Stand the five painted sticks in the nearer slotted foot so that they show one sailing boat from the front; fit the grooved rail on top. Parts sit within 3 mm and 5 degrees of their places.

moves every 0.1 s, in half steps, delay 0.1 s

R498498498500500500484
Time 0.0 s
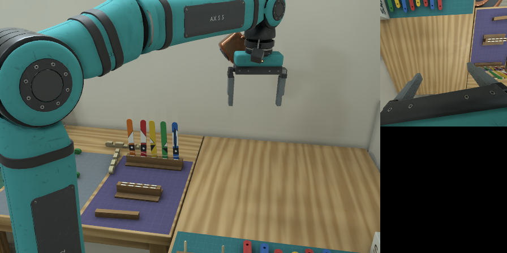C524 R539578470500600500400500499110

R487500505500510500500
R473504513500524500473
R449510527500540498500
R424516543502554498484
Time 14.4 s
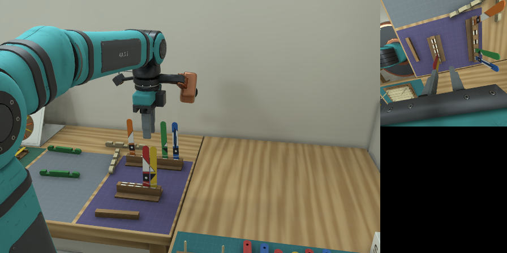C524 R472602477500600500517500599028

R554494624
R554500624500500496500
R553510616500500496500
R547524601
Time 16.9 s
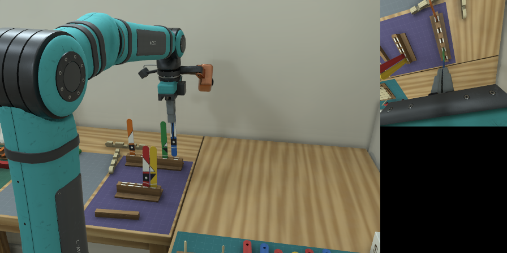C524 R484605506503600499517500599001

R416496395502500504500
R414502391
R420506390500500504500
R436510393500500504500
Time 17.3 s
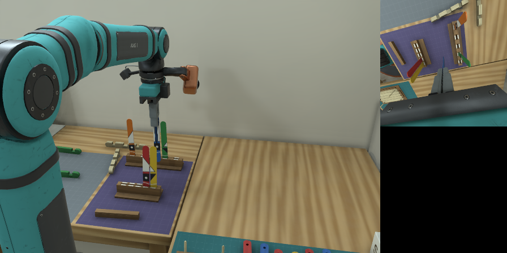C524 R472603491502600500517500599001

R454514397500500504500
R472516411500500504500
R485514428
R494508455
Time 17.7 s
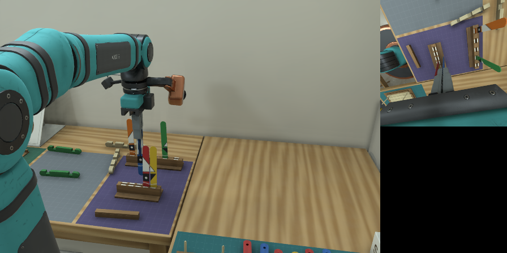C524 R463605475500600500517500599001

R498504476
hold
hold
hold
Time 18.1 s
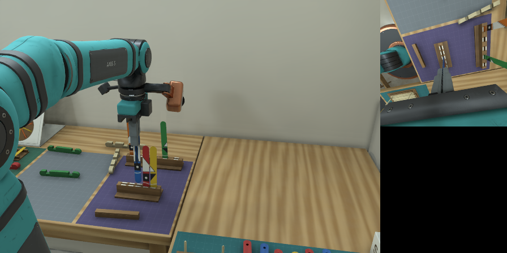C524 R462607470499600500517500599001

R502508498
R504518496
R504526496
R504530496
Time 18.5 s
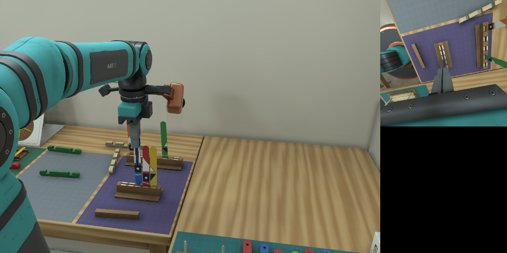C524 R463609470499600500517500599001

R502532498
R502530498
R500522498
hold
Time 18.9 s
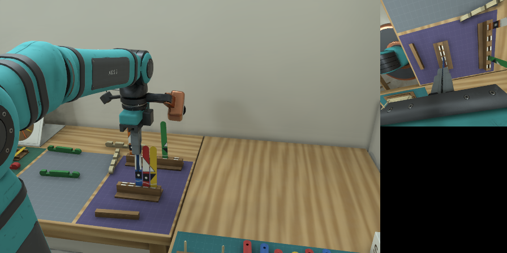C524 R463614470499600500517500599001

hold
hold
hold
R500498498500500500527
hold
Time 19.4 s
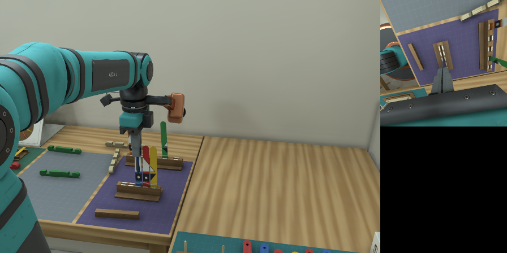C524 R463615470499600500517500599001

hold
R500498498
R500488498
R500470498
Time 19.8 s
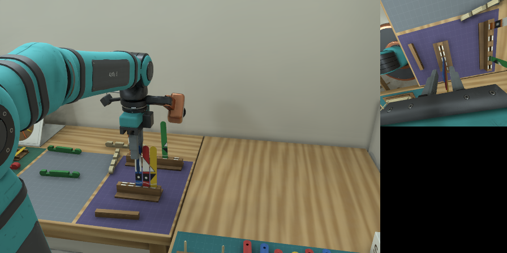C524 R463615470499600500517500599028

R498446504
R494426516
R488426541
R479444576
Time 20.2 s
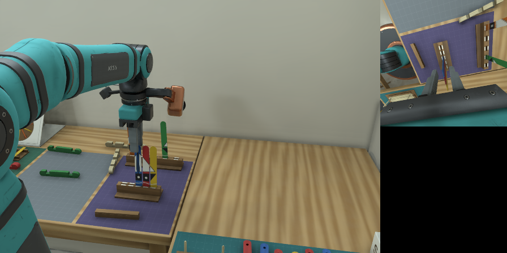C524 R463608470499600500517500599028

R470466606500500498500
R466484625
R461492633500500496500
R461496635
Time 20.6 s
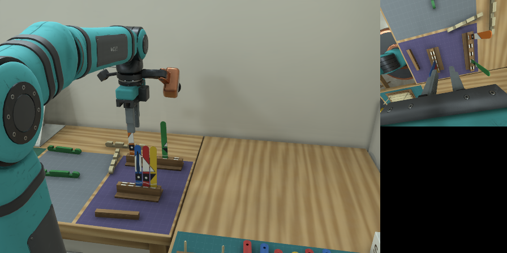C524 R459601485500600500517500599028

R461504631500500496500
R464514623
R470532600500500498500
R479552568
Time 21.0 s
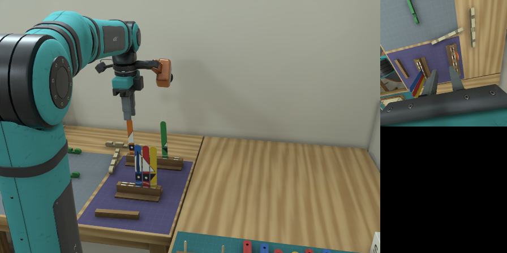C524 R453602506503600499517500599028

R489562535
R495562514
R498548504
R500530500
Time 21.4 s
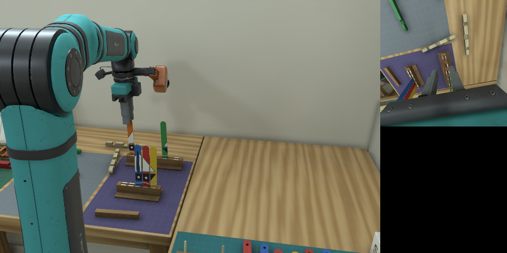C524 R451611515503600499517500599028

hold
hold
hold
hold
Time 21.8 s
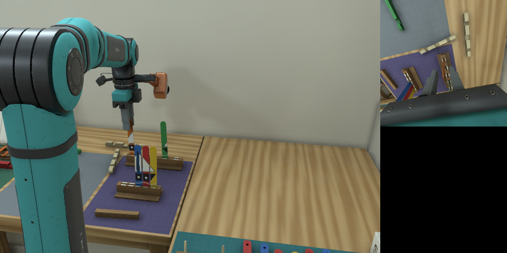C524 R451615515503600499517500599028

R500498498500500500472
hold
hold
hold
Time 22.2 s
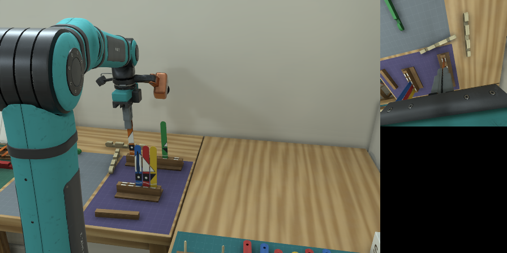C524 R451615515503600499517500599001

R498494498
R498480498
R498462498
R499440492
R502430478
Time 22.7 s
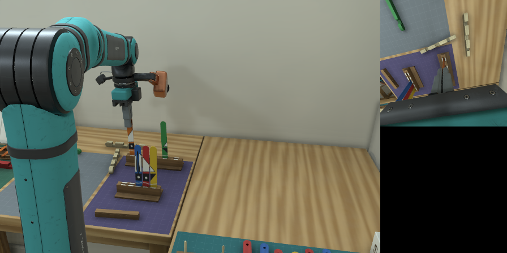C524 R451612515503600499517500599001

R509442447
R516462415
R521482387500500502500
R524496374502500504500
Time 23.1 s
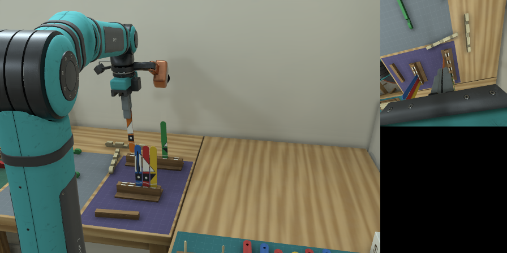C524 R452604509503600500517500599001

R525502370
R522508372500500504500
R518510379500500504500
R513514391500500504500
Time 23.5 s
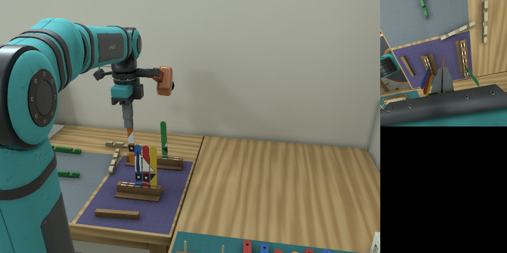C524 R455604489501600500517499599001

R507514408
R503512430
R500508456
R500504476
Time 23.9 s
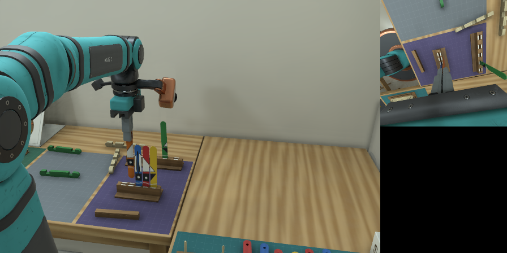C524 R457606474499600501517500599001

hold
hold
hold
R502508498
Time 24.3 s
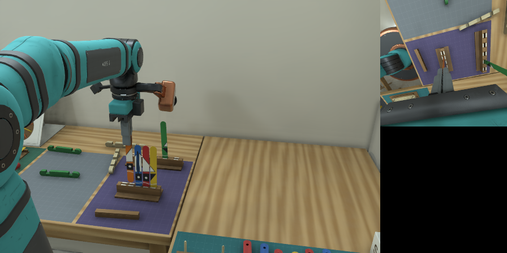C524 R457607471499600500517500599001

R504518496
R506528497
R504532496
R504532498
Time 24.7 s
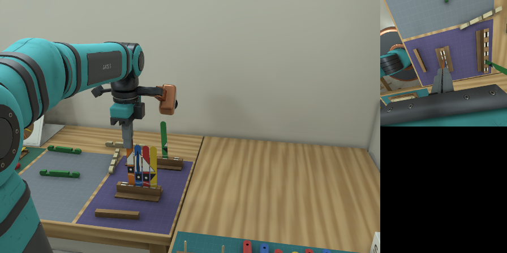C524 R457610471499600500517500599001

R502530498
R502520498
R500512498
hold
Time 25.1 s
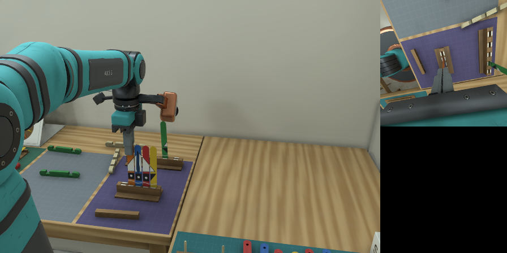C524 R458614471499600500517500599001

R500500498
hold
hold
R500500498500500500527
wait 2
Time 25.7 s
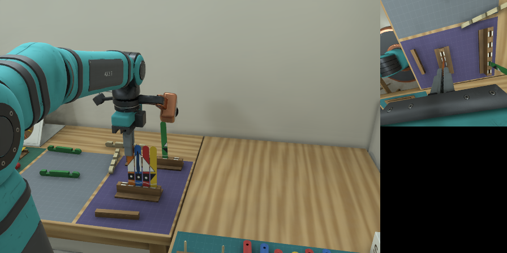C524 R458615471499600500517500599014

hold
R500488498
R500470498
R502448502
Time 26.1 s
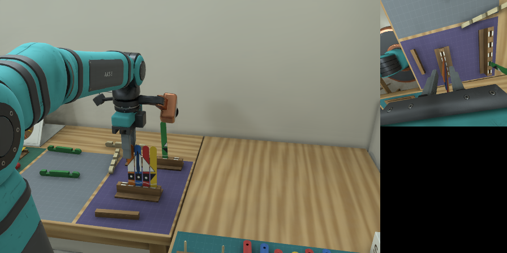C524 R458615471499600500517500599028

R507428513
R517426536
R532442565
R545464593500500498500
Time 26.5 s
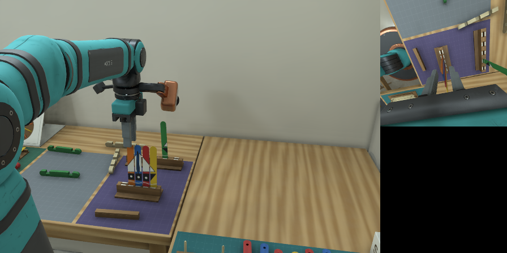C524 R459605473499600500517500599028

R556482612498500496500
R559492620
R561496622500500496500
R559504618500500496500
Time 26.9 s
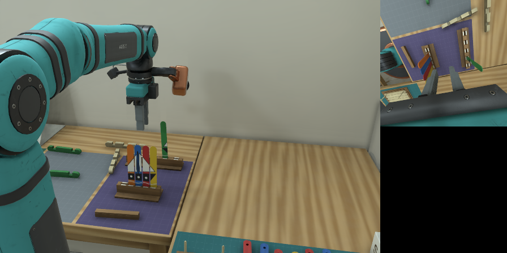C524 R467601489500600499517501599028

R554516610501500494500
R544534587
R529552557
R515562528
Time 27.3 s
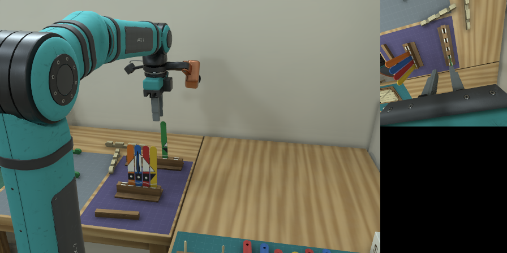C524 R475603507502600499517501599028

R505560511
R500548502
hold
R498512498
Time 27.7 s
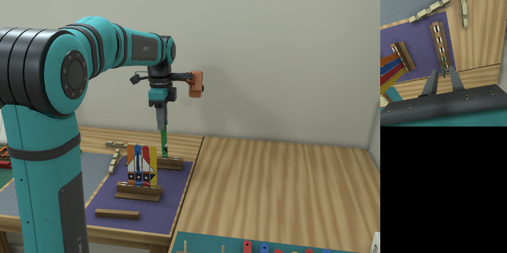C524 R477613510503600499517500599028

hold
hold
hold
R500498498500500500472
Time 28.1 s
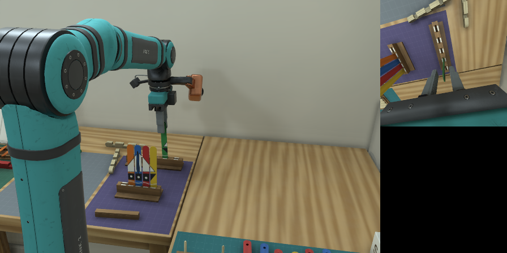C524 R477615510503600499517500599028

hold
hold
hold
R498494498
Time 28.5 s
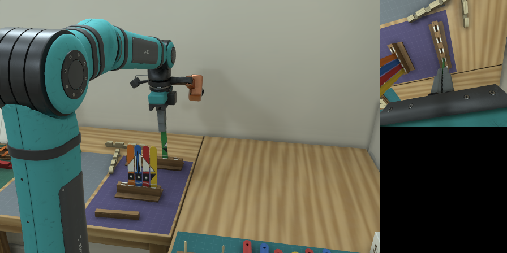C524 R477615510503600499517500599001

R498478498
R496460498
R491440491
R482430482
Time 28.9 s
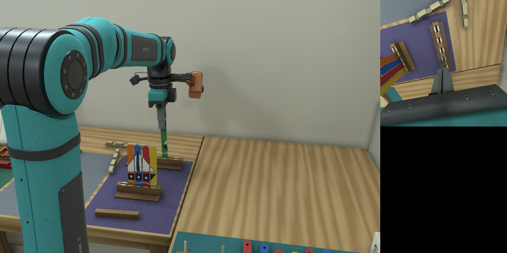C524 R477611510503600499517500599001

R460442456
R438462430
R420484408500500502500
R411496397502500504500
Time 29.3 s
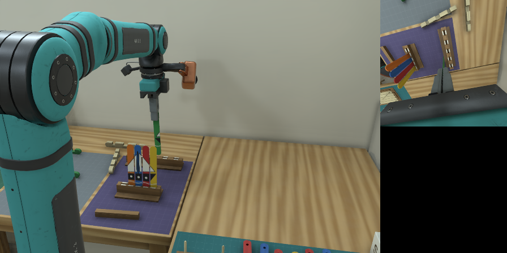C524 R471603503503600500517500599001

R412504393
R416506393501500506500
R432510393
R448514397
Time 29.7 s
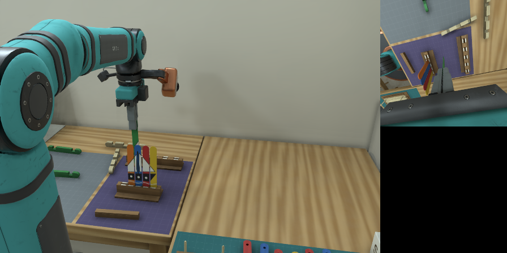C524 R457604487501600501517499599001

R468516411500500504500
R483514428
R494508455
R498504476
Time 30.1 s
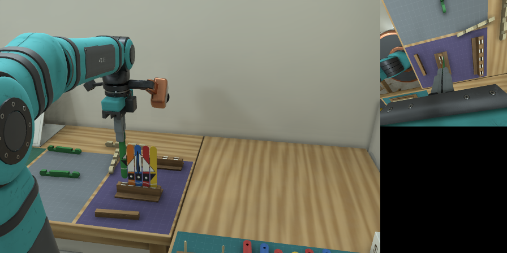C524 R452606474499600501517499599001

hold
hold
hold
R502508496
R504516496498500500500
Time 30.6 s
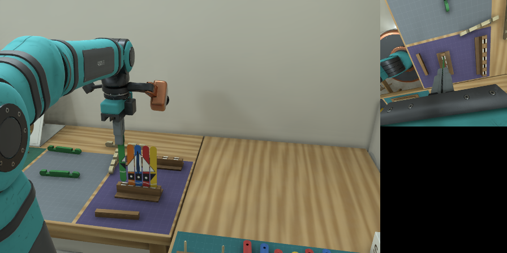C524 R452607472499600500517500599001

R506526497
R506532499
R504534498
R502530496
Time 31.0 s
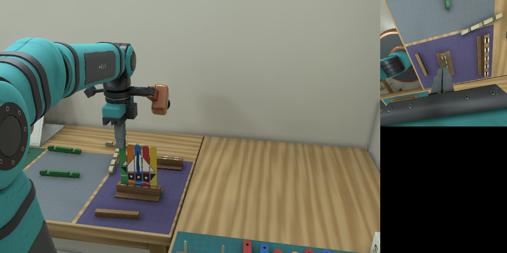C524 R452610472499600500517501599001

R500520496
hold
R500504498
hold
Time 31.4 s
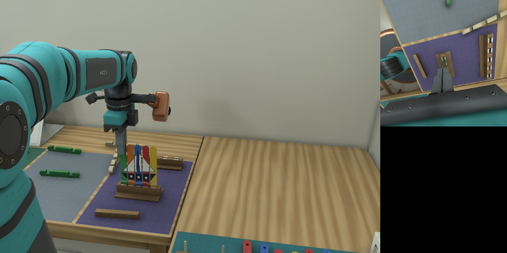C524 R453614471499600500517500599001

hold
hold
hold
R500498498500500500527
hold
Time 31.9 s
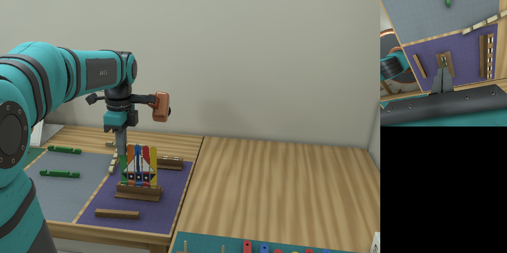C524 R453615472499600500517501599001

hold
hold
R500496498
R500480498
R500460496
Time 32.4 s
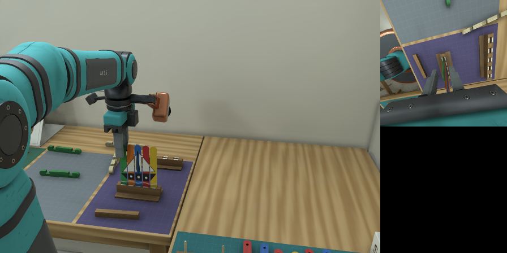C524 R453615472499600499517501599028

R499434490501498494500
R500418474499498488512
R498426438498496480500
R497448401497496474500
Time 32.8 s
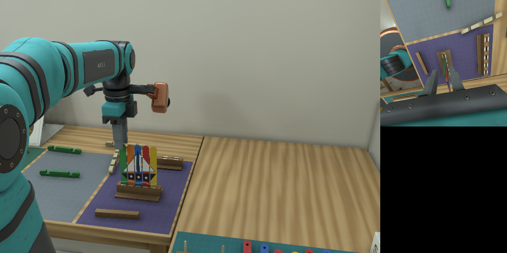C524 R453607470501600500516500599037

R496486377495496467500
R496522375495496463500
R500564400494496461500
R505596432494496461500
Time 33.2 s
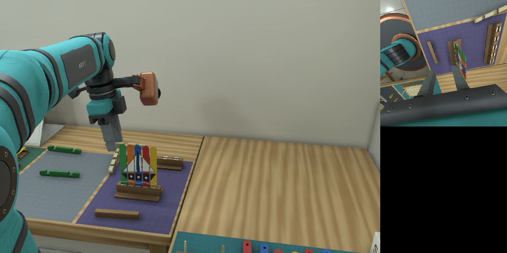C524 R452602454517598498514500599040

R508616461494496461500
R508622479495496463500
R507618489495494467500
R505612492497496474500
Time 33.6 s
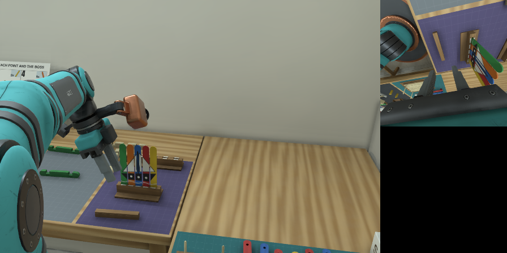C524 R453618445538592495512500599040

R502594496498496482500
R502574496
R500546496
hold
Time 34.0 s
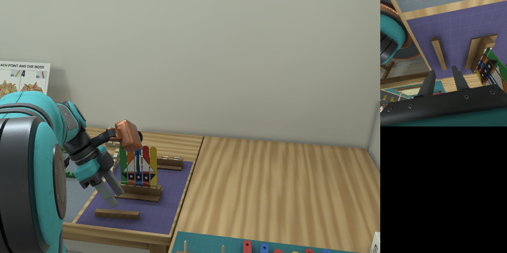C524 R454635445549587495510500599040

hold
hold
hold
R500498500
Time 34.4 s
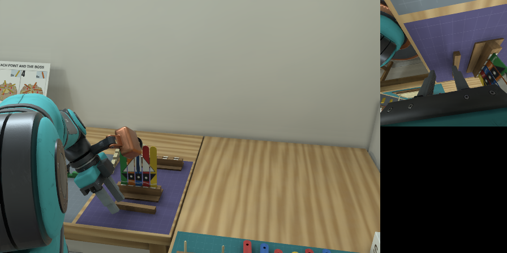C524 R453638444550587495510500600040

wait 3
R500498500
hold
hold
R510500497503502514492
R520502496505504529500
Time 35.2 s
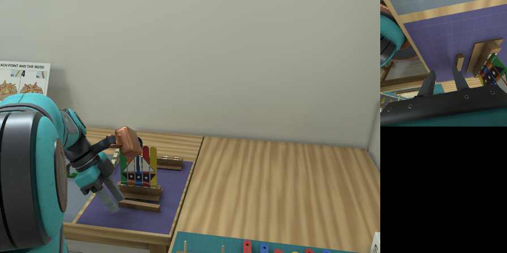C524 R454638445550587495510500600040

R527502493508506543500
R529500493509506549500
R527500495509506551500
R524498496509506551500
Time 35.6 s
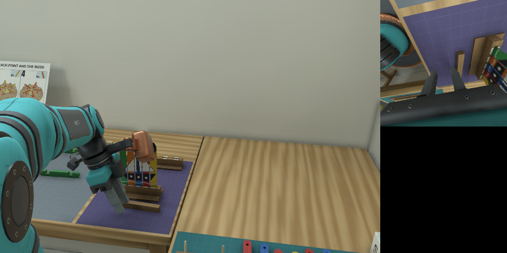C524 R457638444532595496512500599032

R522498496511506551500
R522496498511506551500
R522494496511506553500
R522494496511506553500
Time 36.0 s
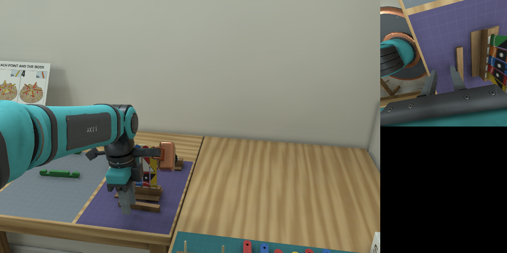C524 R461638443503600500516499599032

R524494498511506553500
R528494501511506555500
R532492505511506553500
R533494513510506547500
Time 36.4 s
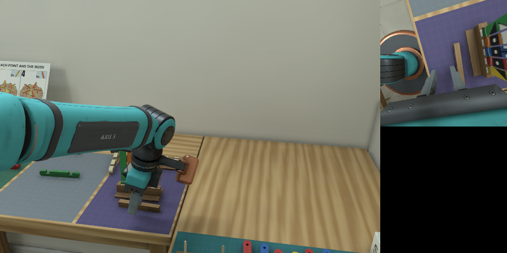C524 R464638443474596506519499598032

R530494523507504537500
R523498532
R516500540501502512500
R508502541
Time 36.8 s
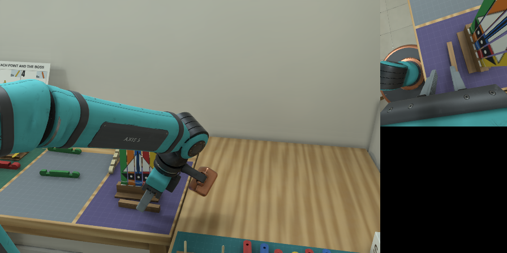C524 R469637446453588511522499598032

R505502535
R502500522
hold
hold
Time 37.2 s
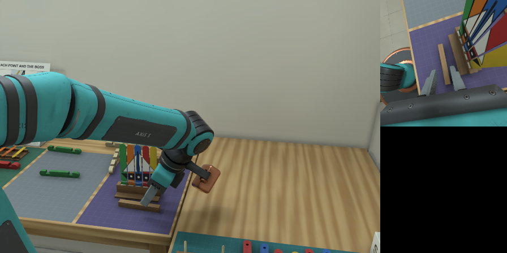C524 R470638452451587511523500597032

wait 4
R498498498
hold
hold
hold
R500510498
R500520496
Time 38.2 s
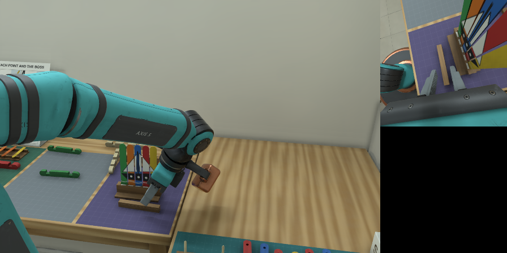C524 R470638452451587512523500597032

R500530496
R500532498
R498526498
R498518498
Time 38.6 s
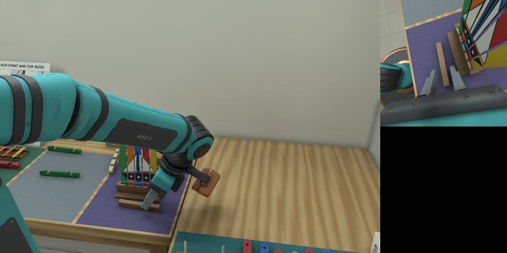C524 R470642452451586512523500597032

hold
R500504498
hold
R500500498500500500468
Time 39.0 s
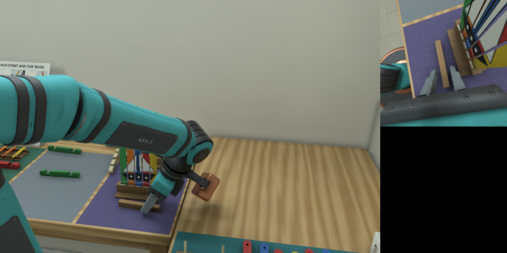C524 R470644452451586512523500597032

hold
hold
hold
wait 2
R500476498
